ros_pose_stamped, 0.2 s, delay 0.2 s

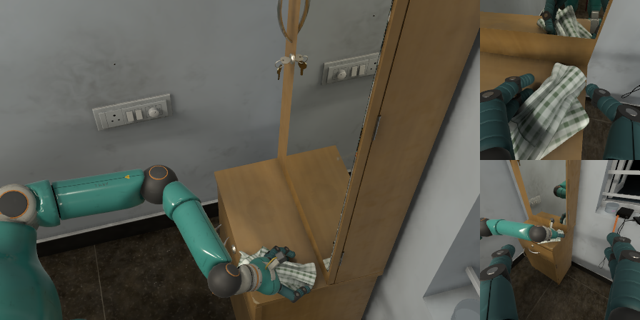R 425 -228 977, 78 53 -34, 56 -83 0, 126, tips 0 -75 146, 12 74 147, -12 74 147. L 723 7 699, 77 18 -61, 17 -98 -8, 74, tips 0 46 145, 12 -44 147, -12 -46 146. Camera 427 -601 2019, 15 58 -80, 97 -26 0
right_pose: {position: {x: 0.4254, y: -0.2279, z: 0.9773}, orientation: {x: -0.782, y: -0.240, z: -0.550, w: 0.169}}
right_gripper: {position: 0.1261}
right_thumb: {thumb_x: 0.0000, thumb_y: -0.0749, thumb_z: 0.1456}
right_index: {index_x: 0.0115, index_y: 0.0736, index_z: 0.1467}
right_middle: {middle_x: -0.0115, middle_y: 0.0736, middle_z: 0.1467}
left_pose: {position: {x: 0.7230, y: 0.0075, z: 0.6987}, orientation: {x: -0.895, y: -0.060, z: -0.436, w: 0.071}}
left_gripper: {position: 0.0740}
left_thumb: {thumb_x: 0.0000, thumb_y: 0.0460, thumb_z: 0.1454}
left_index: {index_x: 0.0115, index_y: -0.0439, index_z: 0.1469}
left_middle: {middle_x: -0.0115, middle_y: -0.0462, middle_z: 0.1462}

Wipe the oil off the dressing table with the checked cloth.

right_pose: {position: {x: 0.4251, y: -0.2279, z: 0.9773}, orientation: {x: -0.782, y: -0.240, z: -0.550, w: 0.169}}
left_pose: {position: {x: 0.6875, y: 0.0148, z: 0.7598}, orientation: {x: -0.895, y: -0.059, z: -0.437, w: 0.071}}
left_gripper: {position: 0.1079}
left_thumb: {thumb_x: 0.0000, thumb_y: 0.0625, thumb_z: 0.1454}
left_index: {index_x: 0.0115, index_y: -0.0628, index_z: 0.1467}
left_middle: {middle_x: -0.0115, middle_y: -0.0634, middle_z: 0.1462}
